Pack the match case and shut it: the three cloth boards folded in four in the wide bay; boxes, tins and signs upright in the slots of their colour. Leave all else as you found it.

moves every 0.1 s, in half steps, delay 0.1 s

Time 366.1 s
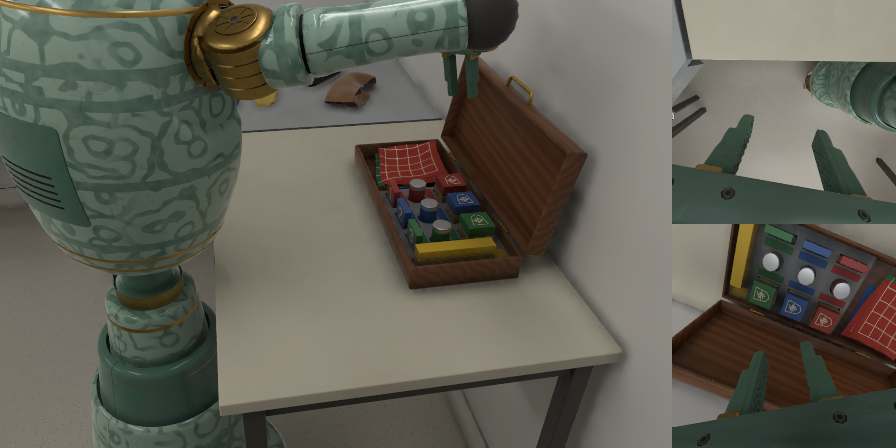C534 R562612521520598491431520569033e547555454 L412638579500600500497500400060e342582595

R515476522489466494497
R516478520489464494500
R518478520491464495500
R523482523489466494500
R529488526489466494496
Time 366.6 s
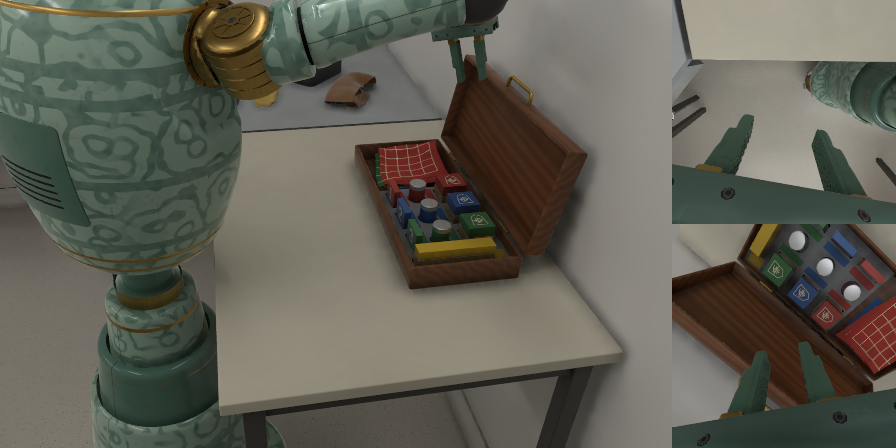C534 R567606527527596488414530541030e546549461 L412638579500600500497500400060e342582595

R540496531487466494500
R550502535487466492497
R556508535485466492500
R558510536485466492500
R556510535487468492500
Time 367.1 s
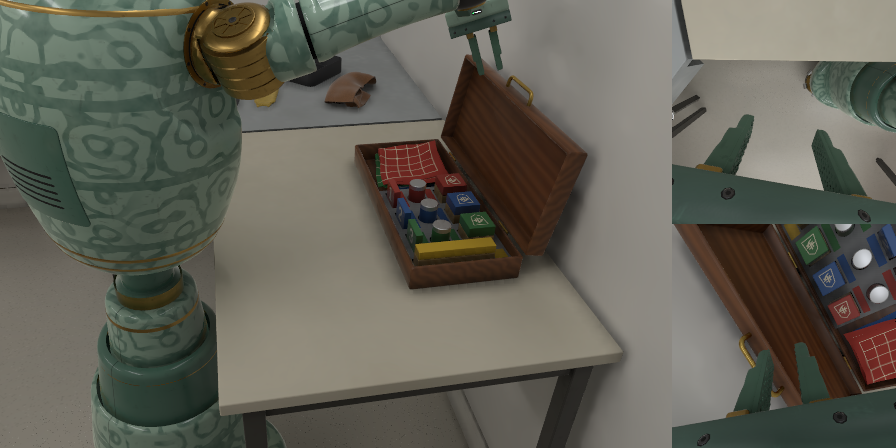C534 R579606536537592485408538506023e543548475 L412638579500600500497500400060e342582595

R554510535489470493497
R541508525491478493500
R526504516495486493500
R511502507499494496500
R504500502
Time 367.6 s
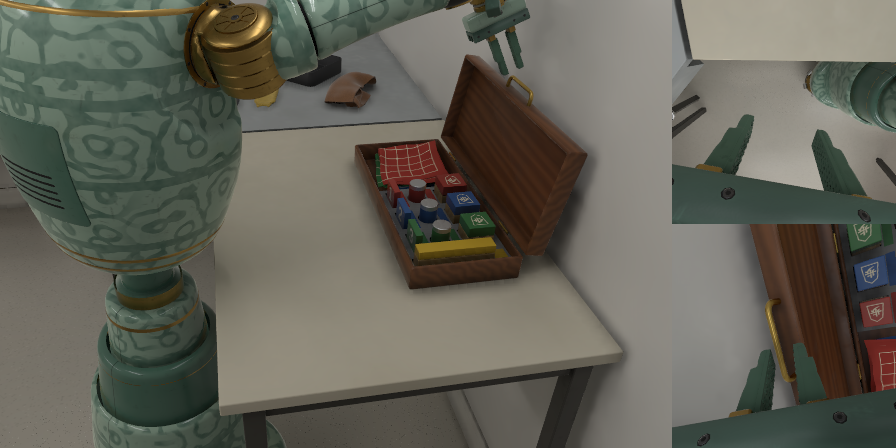C534 R590607542544588485411542484020e541550483 L412638579500600500496500400060e342582595

hold
R500498500500500500500
hold
hold
R502502496
R505506495
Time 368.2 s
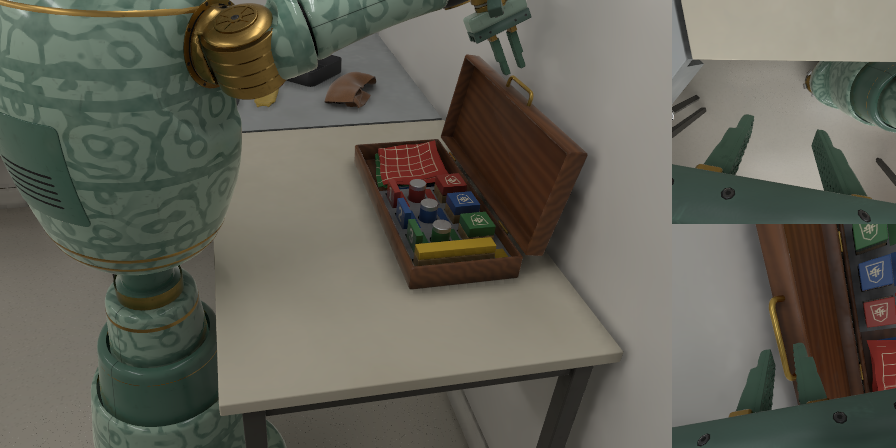C534 R590607543545588485411543483020e541550483 L412638579500600500497500400060e342582595

R511512493
R515516492
R517520492
R515522492
R513522494
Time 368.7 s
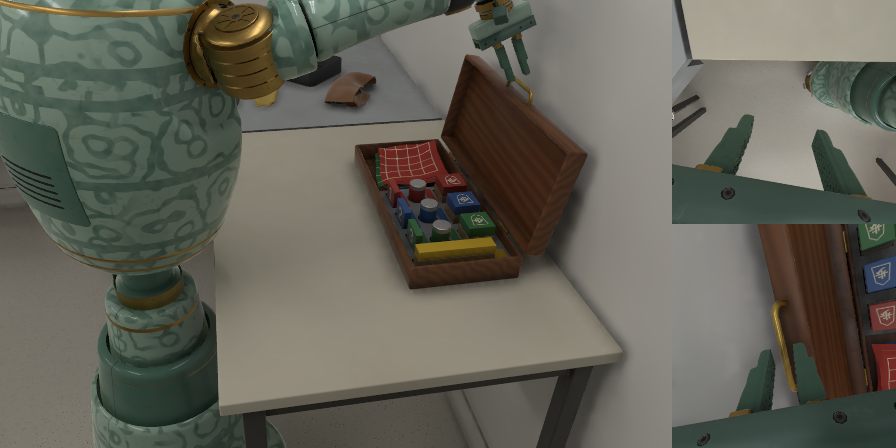C534 R593611541545588485411542483020e542553483 L412638579500600500497500400060e342582595

R511522493
R508516497
R506512497
hold
hold
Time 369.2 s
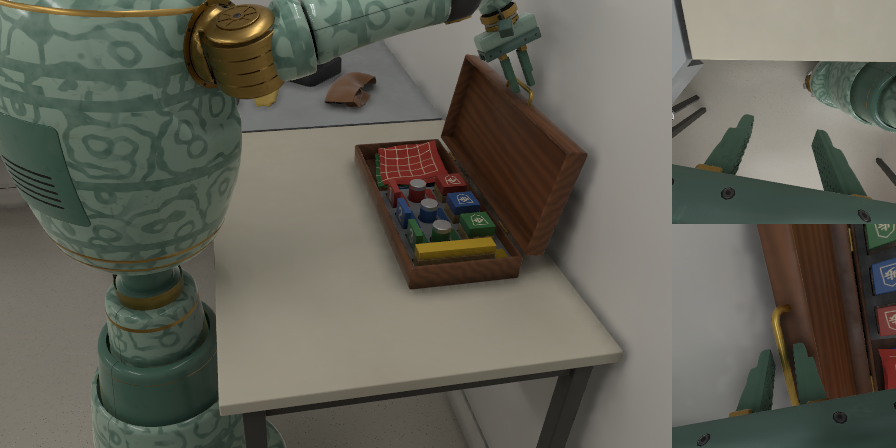C534 R596616540545588485411542483020e542556483 L412638579500600500497500400060e342582595

hold
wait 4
R498498500500500500480
hold
hold
hold
